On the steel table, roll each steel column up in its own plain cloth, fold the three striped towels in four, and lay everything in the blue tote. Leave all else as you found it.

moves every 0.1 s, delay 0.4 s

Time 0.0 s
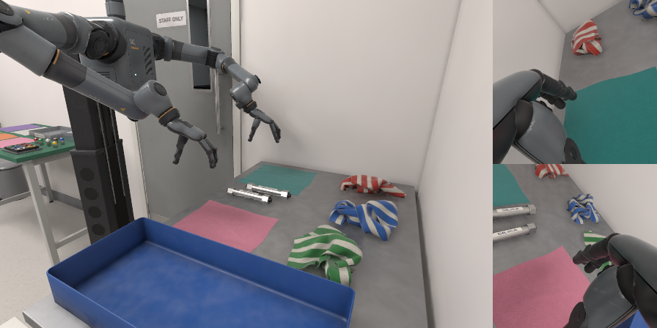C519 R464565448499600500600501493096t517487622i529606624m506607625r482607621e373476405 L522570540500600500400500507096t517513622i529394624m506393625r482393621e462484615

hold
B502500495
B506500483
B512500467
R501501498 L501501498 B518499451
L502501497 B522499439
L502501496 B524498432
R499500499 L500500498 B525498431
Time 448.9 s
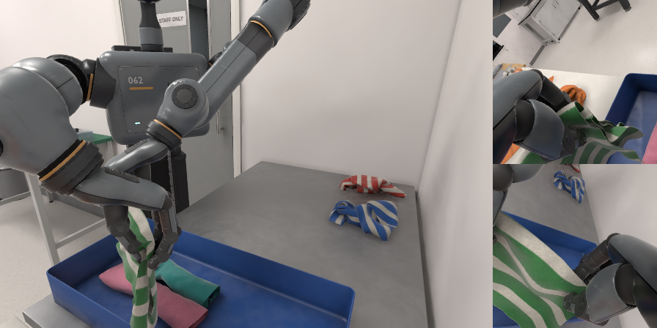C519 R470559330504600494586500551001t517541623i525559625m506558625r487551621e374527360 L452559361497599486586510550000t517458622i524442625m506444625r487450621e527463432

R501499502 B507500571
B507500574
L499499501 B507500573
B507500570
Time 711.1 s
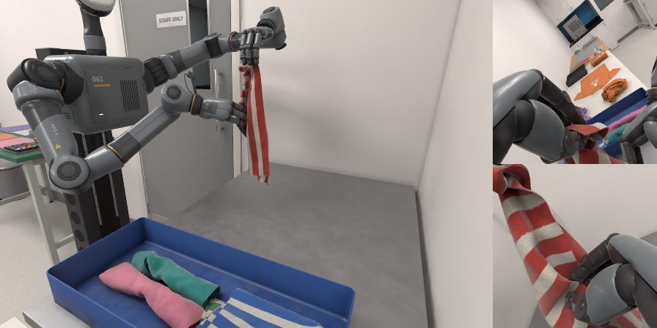C519 R499534478562537569574500433000t518545620i524558624m506558623r487554621e387565421 L505493475485593465536538585000t517460622i524443624m506443624r487449621e468473576

hold
hold
hold
hold
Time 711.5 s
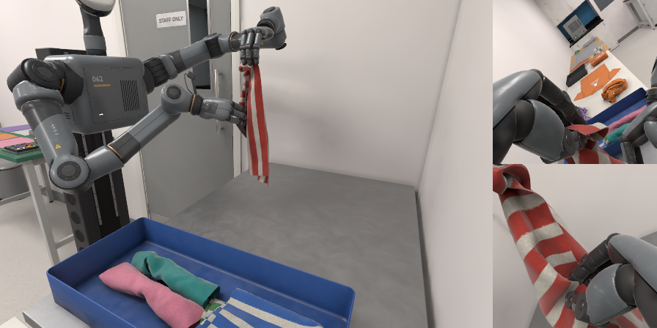C519 R499534478562537569574500433000t518545620i524558624m506558623r487554621e387565421 L505493475485593465536538585000t517460622i524443624m506443624r487449621e468473576

hold
R496500494499500500500
R491500489498499501500
R489500487
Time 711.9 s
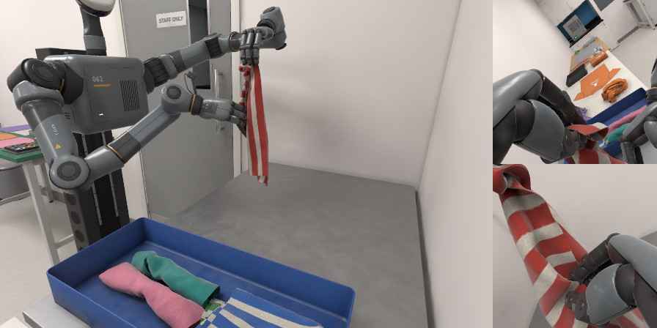C519 R499534478562537569574500433000t518545620i524558624m506558623r487554621e387565421 L505493475485593465536538585000t517460622i524443624m506443624r487449621e468473576

R490499487499499502500
R491500488498498502500e493495485
R491500488498498502500e492495485 L500500501
R492500489498499502500e492496488 Lm500502500
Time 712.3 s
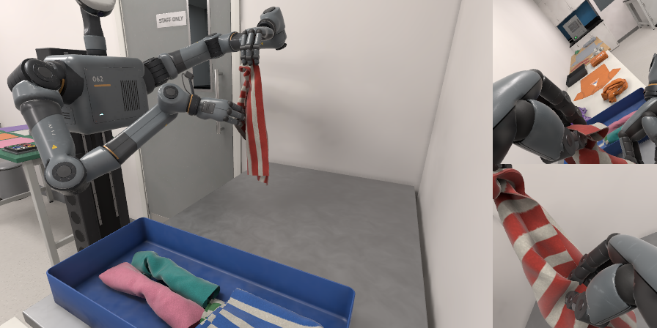C519 R496534475561539568575500433000t518545620i524558624m506558623r487554621e384565418 L505493475485593465536538585000t517460622i524443624m506443624r487449621e468473576

R492500490498499502500
R492500491498499501500
R493501491498499501500
R493501492499499501500 Lm500502499
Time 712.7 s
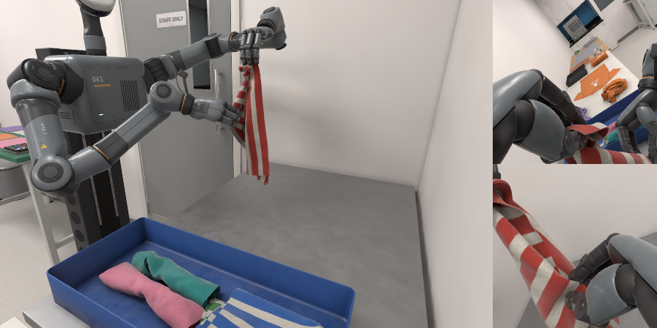C519 R492535469559543569576500435000t518545620i524558624m506558623r487554621e381564412 L505493475485593465536538585000t517460622i524443624m506443624r487449621e468473576

R493501492499499501500
R494501492499499501500
R494501492498499501500
R494503493498499502500
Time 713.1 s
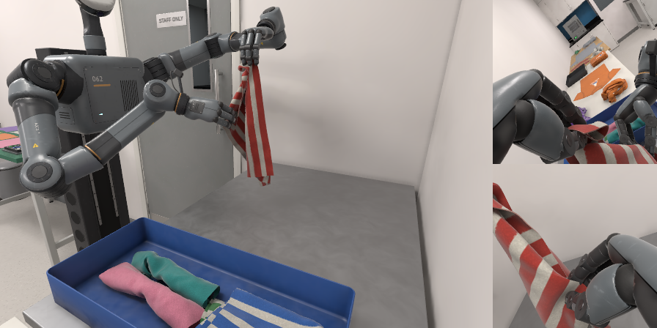C519 R489535465557545569577500436000t518545620i524558624m506558623r487554621e378563409 L505493475485593465536538585000t517460623i524444624m506444625r487449621e468473576

R494503494
R495502494499499501500
R496502495498499501500
R497502497
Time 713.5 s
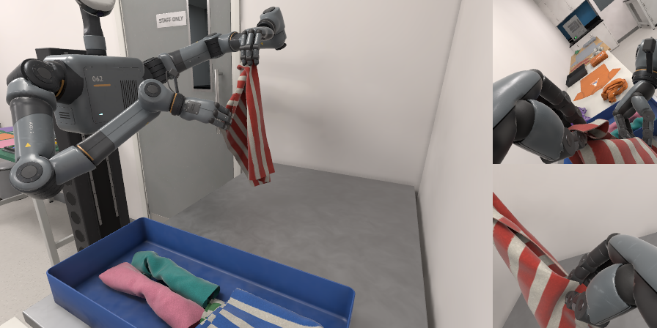C519 R486535462556547568578500437000t518545620i524558624m506558623r487554621e375562407 L505493475485593465536538585000t517460623i524444624m506444624r487449621e468473576

hold
hold
hold
hold
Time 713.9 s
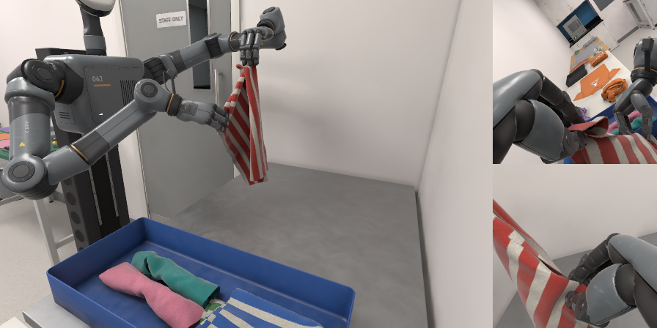C519 R484536460554550568578500438000t518545620i524558624m506558623r487554621e373561404 L505493475485593465536538585000t517460623i524444624m506444624r487449621e468473576

hold
hold
hold
hold
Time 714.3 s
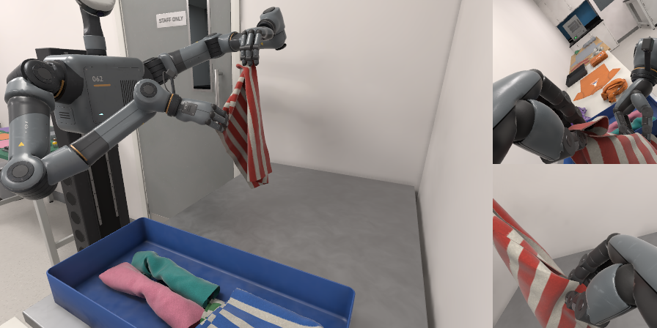C519 R484537460554550568578500438000t518545620i524558624m506558623r487554621e372561404 L505493475485593465536538585000t517460623i524444624m506444624r487449621e468473576

hold
hold
hold
hold
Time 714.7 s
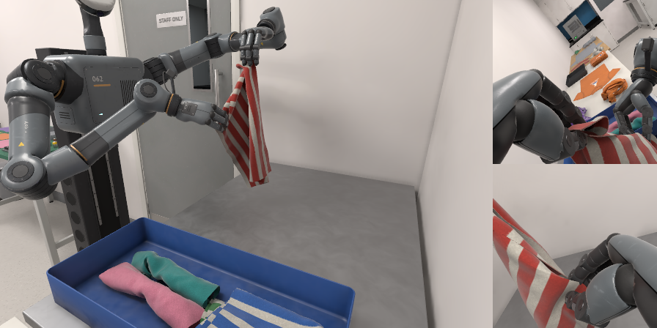C519 R484537460554550568578500438000t518545620i524558624m506558623r487554621e373561404 L505493475485593465536538585000t517460623i524444624m506444624r487449621e468473576

hold
hold
hold
hold
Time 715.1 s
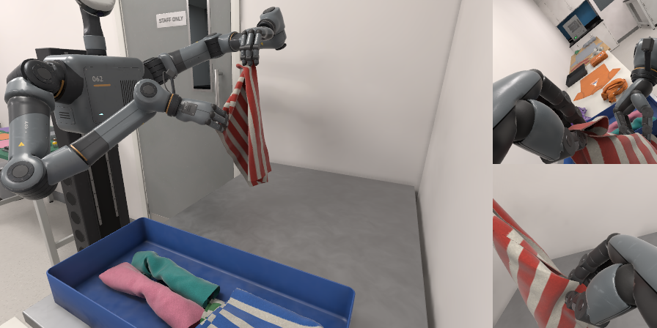C519 R484537460554550568578500438000t518545620i524558624m506558623r487554621e373561404 L505493475485593465536538585000t517460623i524444624m506444624r487449621e468473576

hold
hold
hold
hold
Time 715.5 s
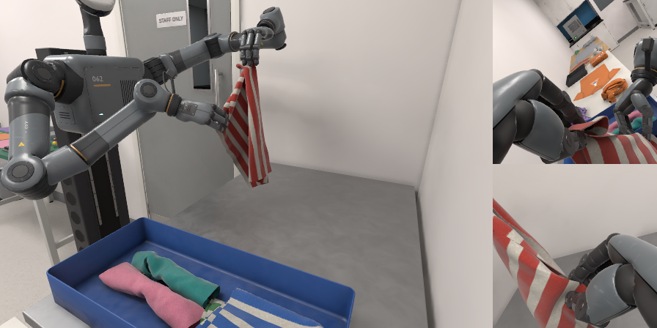C519 R484537460554550568578500438000t518545620i524558624m506558623r487554621e373561404 L505493475485593465536538585000t517460623i524444624m506444624r487449621e468473576

hold
hold
hold
R498500498
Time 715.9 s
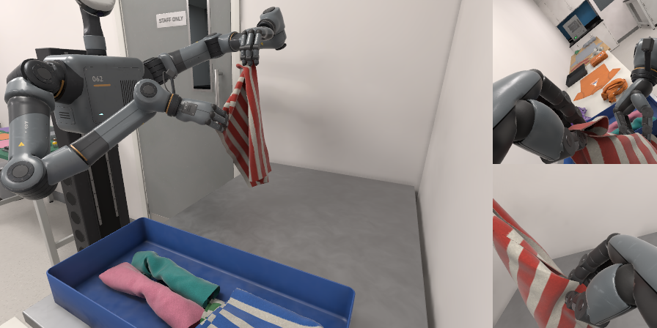C519 R484537460554550568578500438000t518545620i524558624m506558623r487554621e373561404 L505493475485593465536538585000t517460623i524444624m506444624r487449621e468473576

R496501495500499501500
R496502494
R496501494499499500500e494496493
R496500494499499500500
R496500495
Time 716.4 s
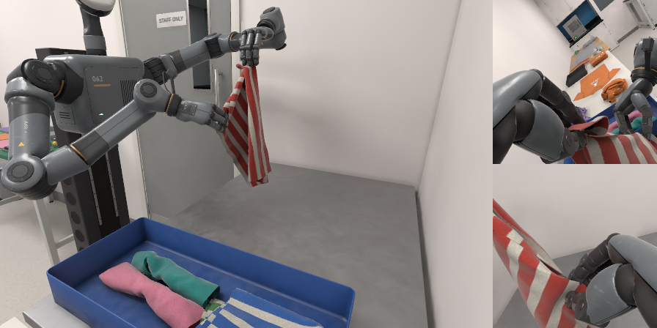C519 R484537460554550568579500438000t518545620i524558624m506558623r487554621e372561403 L505493475485593465536538585000t517460623i524444624m506444624r487449621e468473576

R496501495
R496501495499499501500
R495501495
R495501494
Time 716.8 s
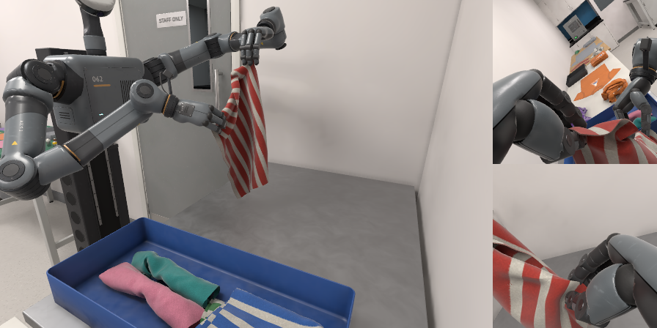C519 R482537457552551568579500439000t518545620i524558624m506558623r487554621e370560401 L505493475485593465536538585000t517460623i524444624m506445624r487449621e468473576

R496501494499499500500
R497501495
R498501497
hold
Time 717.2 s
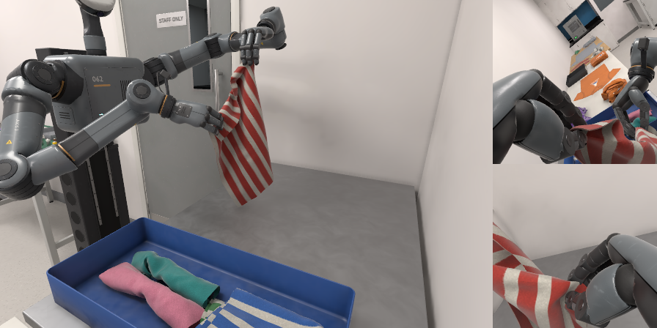C519 R480538455551552568580500440000t518545620i524558624m506558623r487554621e367559400 L505493475485593465536538585000t517460623i524444624m506445624r487449621e468473576

hold
hold
hold
hold
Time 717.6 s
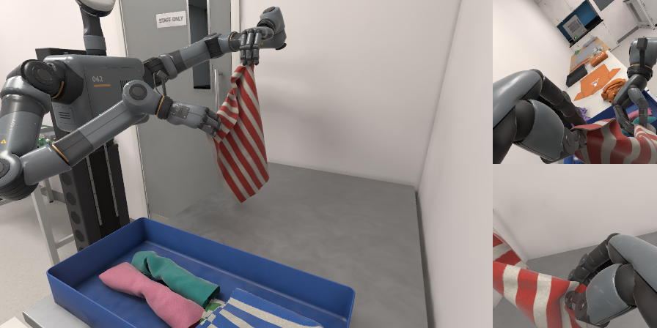C519 R479538453550553568581500441000t518545620i524558624m506558623r487554621e365558399 L505493475485593465536538585000t517460623i524444624m506445624r487449621e468473576

hold
hold
hold
hold
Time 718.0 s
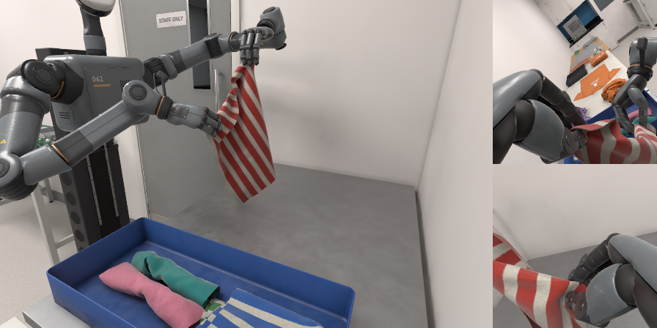C519 R479538453550553568581500441000t518545620i524558624m506558623r487554621e364558399 L505493475485593465536538585000t517460623i524444624m506445624r487449621e468473576

hold
hold
hold
hold
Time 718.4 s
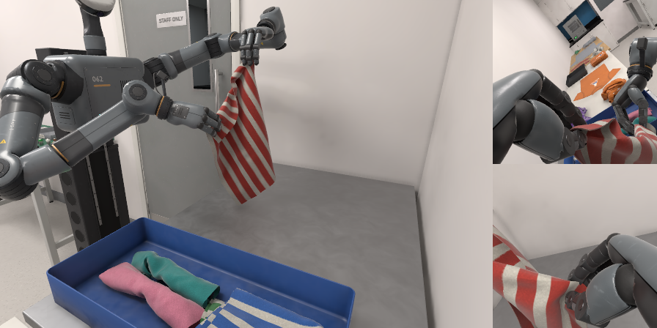C519 R479538453550553568581500441000t518545620i524558624m506558623r487554621e365558399 L505493475485593465536538585000t517460623i524444624m506445624r487449621e468473576

hold
hold
hold
hold
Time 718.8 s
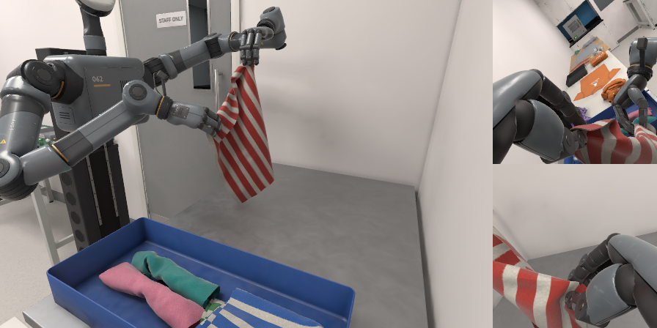C519 R479538453550553568581500441000t518545620i524558624m506558623r487554621e365558399 L505493475485593465536538585000t517460623i524444624m506445624r487449621e468473576

hold
hold
hold
hold
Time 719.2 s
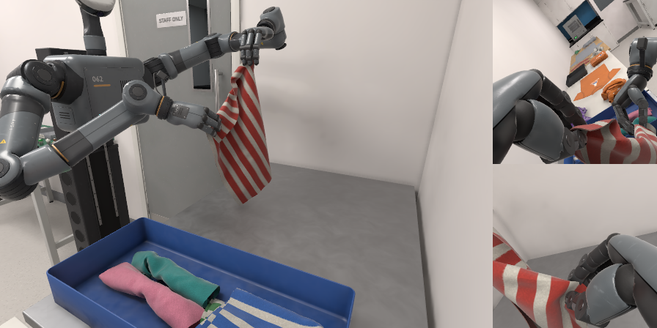C519 R479538453550553568581500441000t518545620i524558624m506558623r487554621e365558399 L505493475485593465536538585000t517460623i524444624m506445624r487449621e468473576

hold
hold
hold
hold
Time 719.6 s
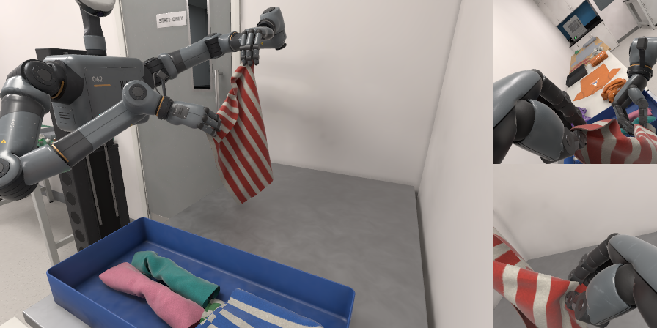C519 R479538453550553568581500441000t518545620i524558624m506558623r487554621e365558399 L505493475485593465536538585000t517460623i524444624m506445624r487449621e468473576

hold
hold
hold
hold
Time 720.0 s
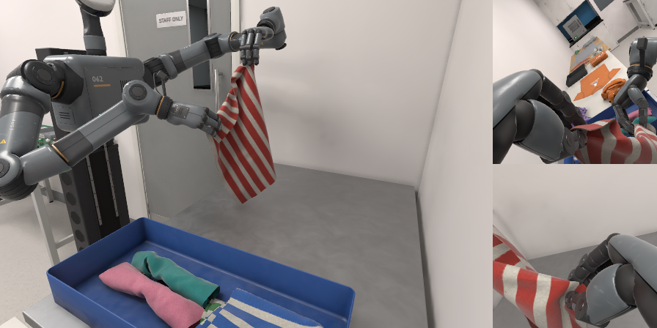C519 R479538453550553568581500441000t518545620i524558624m506558623r487554621e365558399 L505493475485593465536538585000t517460623i524444624m506445624r487449621e468473576

hold
hold
hold
hold
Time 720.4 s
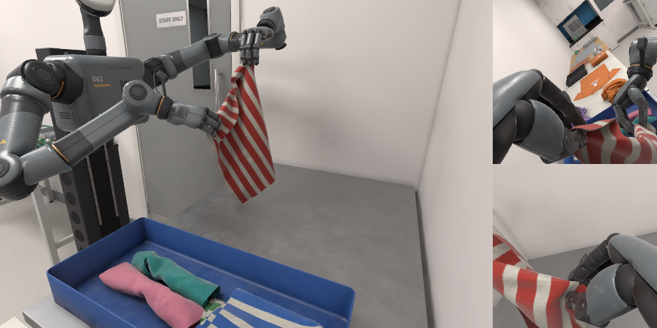C519 R479538453550553568581500441000t518545620i524558624m506558623r487554621e365558399 L505493475485593465536538585000t517460623i524444624m506445624r487449621e468473576

hold
hold
hold
hold
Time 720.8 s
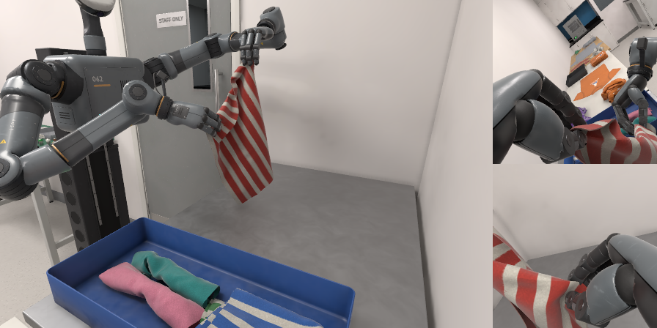C519 R479538453550553568581500441000t518545620i524558624m506558623r487554621e365558399 L505493475485593465536538585000t517460623i524444624m506445624r487449621e468473576

hold
hold
hold
hold
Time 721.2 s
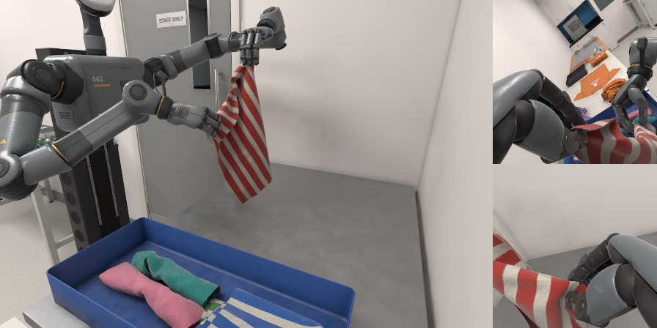C519 R479538453550553568581500441000t518545620i524558624m506558623r487554621e365558399 L505493475485593465536538585000t517460623i524444624m506445624r487449621e468473576

hold
hold
hold
hold
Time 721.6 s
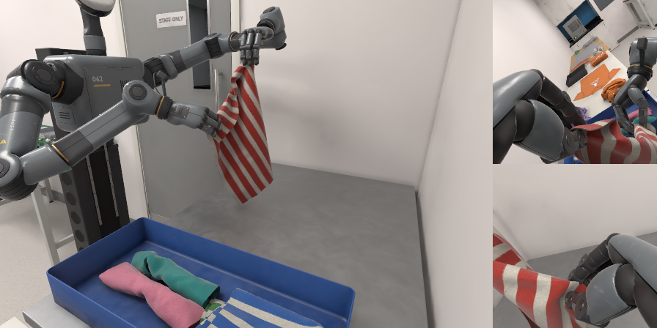C519 R479538453550553568581500441000t518545620i524558624m506558623r487554621e365558399 L505493475485593465536538585000t517460623i524444624m506445624r487449621e468473576

hold
hold
hold
hold
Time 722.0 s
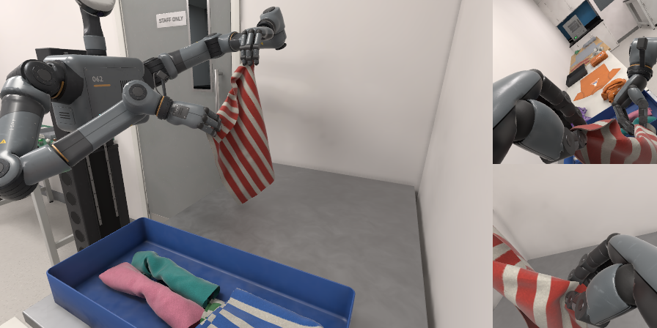C519 R479538453550553568581500441000t518545620i524558624m506558623r487554621e365558399 L505493475485593465536538585000t517460623i524444624m506445624r487449621e468473576

hold
hold
hold
hold
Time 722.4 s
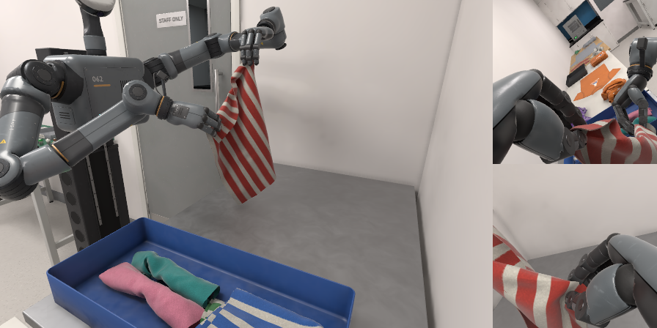C519 R479538453550553568581500441000t518545620i524558624m506558623r487554621e365558399 L505493475485593465536538585000t517460623i524444624m506445624r487449621e468473576

hold
hold
hold
hold
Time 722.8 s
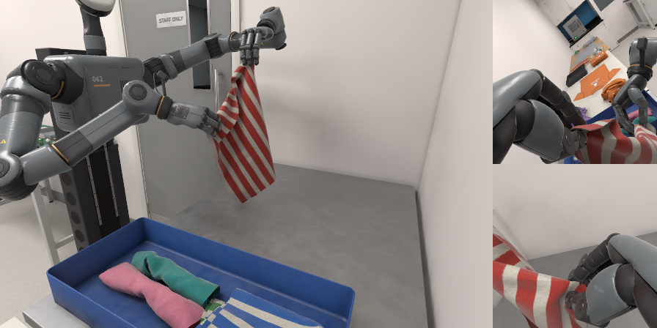C519 R479538453550553568581500441000t518545620i524558624m506558623r487554621e365558399 L505493475485593465536538585000t517460623i524444624m506445624r487449621e468473576

hold
hold
hold
hold
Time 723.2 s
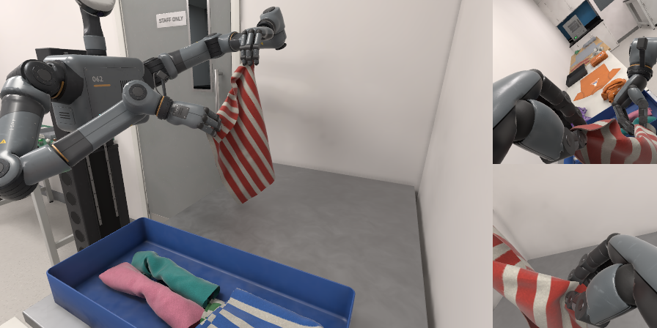C519 R479538453550553568581500441000t518545620i524558624m506558623r487554621e365558399 L505493475485593465536538585000t517460623i524444624m506445624r487449621e468473576

hold
hold
hold
hold
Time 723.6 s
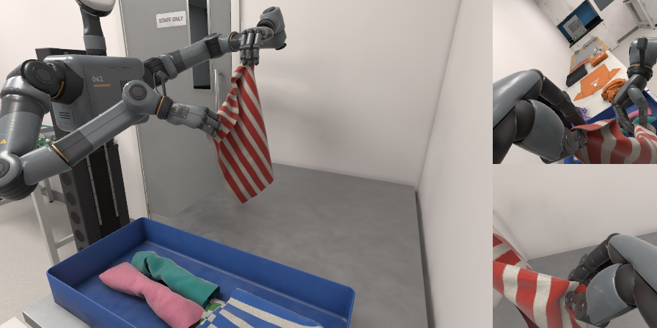C519 R479538453550553568581500441000t518545620i524558624m506558623r487554621e365558399 L505493475485593465536538585000t517460623i524444624m506445624r487449621e468473576

hold
hold
hold
hold
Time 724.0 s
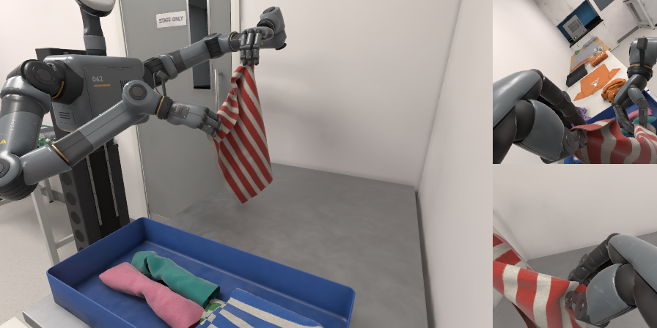C519 R479538453550553568581500441000t518545620i524558624m506558623r487554621e365558399 L505493475485593465536538585000t517460623i524444624m506445624r487449621e468473576

hold
hold
hold
hold
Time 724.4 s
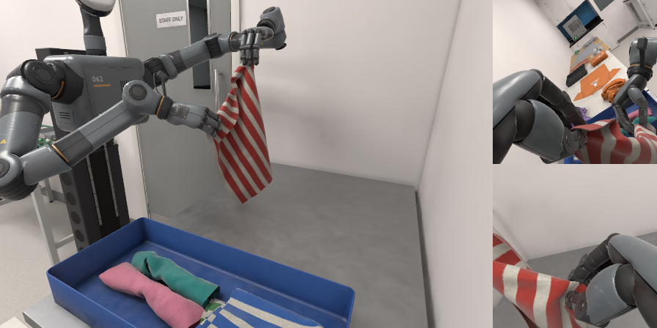C519 R479538453550553568581500441000t518545620i524558624m506558623r487554621e365558399 L505493475485593465536538585000t517460623i524444624m506445624r487449621e468473576

hold
hold
hold
L501499499500496500500t501495498i500503499m500502499
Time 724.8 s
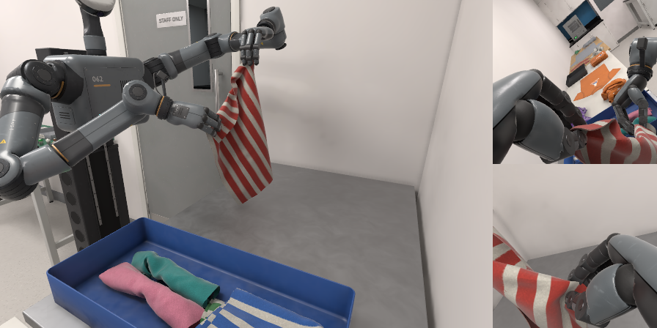C519 R479538453550553568581500441000t518545620i524558624m506558623r487554621e365558399 L505493475485593465536538585000t517460623i524444624m506445624r487449621e468473576

L501499497499492500500t502488495i499507497m500504498
L501499497499490500500t503481492i499511496m500505498
L501499497499490500500m500505498e493496509
L502499497498490500500i499511496
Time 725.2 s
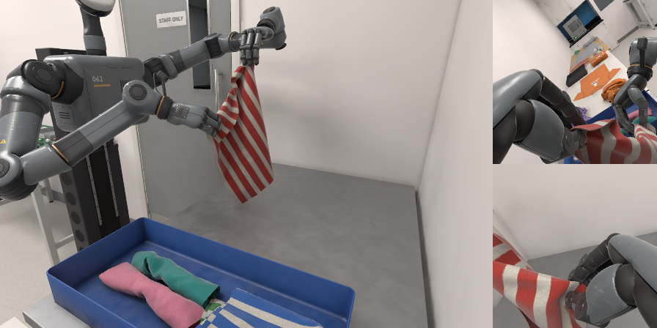C519 R479538453550553568581500441000t518545620i524558624m506558623r487554621e365558399 L505493475485593465536538585000t517460623i524444624m506445624r487449621e468473576

L501499497498491501500t503481492r500501500
L501499499499494501500t503480492i499512496
Lm500505498
hold
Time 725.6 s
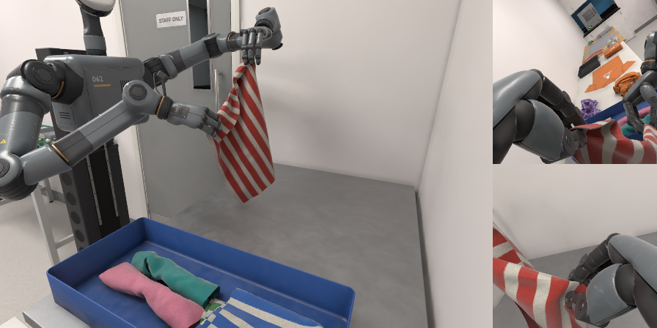C519 R479538453550553568581500441000t518545620i524558624m506558623r487554621e364558399 L506493474490592462523539589000t517459622i524445624m506446624r487449621e465472580

Lt503479491i499513495r500501500
Lm500506498
hold
L499500500r500501500
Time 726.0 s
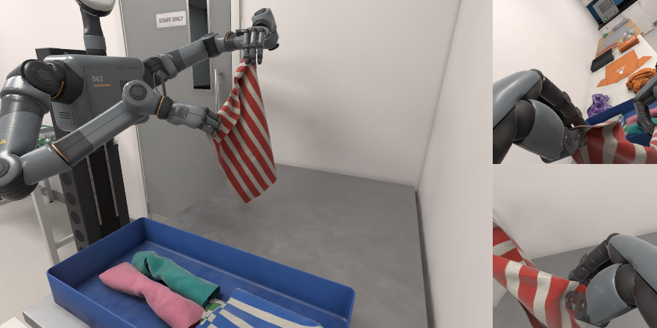C519 R479538453550553568581500441000t518545620i524558624m506558623r487554621e364558399 L507492473492591460516541590000t517459623i524445624m506446624r487449621e464472581

hold
Lt503478491
hold
hold
